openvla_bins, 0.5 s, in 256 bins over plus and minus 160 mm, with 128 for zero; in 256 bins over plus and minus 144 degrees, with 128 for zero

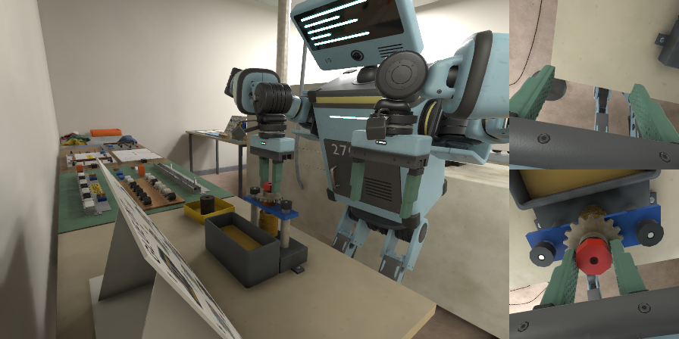R 38 39 648, -2 97 24, -59 -21 78, 35. L 220 57 460, -4 97 24, -60 -22 77, 80. Base. Camera 369, 2 -97 -24

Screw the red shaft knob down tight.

128 128 128 128 155 134 53 128 128 128 128 128 128 186 128 128 128
